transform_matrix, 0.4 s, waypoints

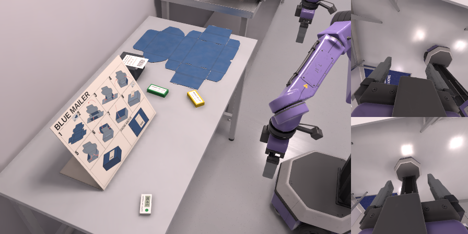R 349 -82 258, 0 0 -100, 0 -100 0, 94. L 346 631 264, 0 0 -100, 0 -100 0, 94. Base. Camera 381 1292 1060, 26 -65 -72, -93 -36 0
right matrix: 1.000 0.001 0.000 0.349 0.001 -1.000 0.000 -0.082 0.000 0.000 -1.000 0.258; gripper: 0.094
left matrix: 1.000 0.000 0.000 0.346 0.000 -1.000 0.000 0.631 0.000 0.000 -1.000 0.264; gripper: 0.094
base: 0.000 0.000 0.000

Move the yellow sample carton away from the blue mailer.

right matrix: 1.000 0.001 0.000 0.349 0.001 -1.000 0.000 -0.082 0.000 0.000 -1.000 0.259
left matrix: 1.000 -0.001 0.000 0.347 -0.001 -1.000 0.001 0.631 0.000 -0.001 -1.000 0.264
base: 0.000 0.000 -0.215
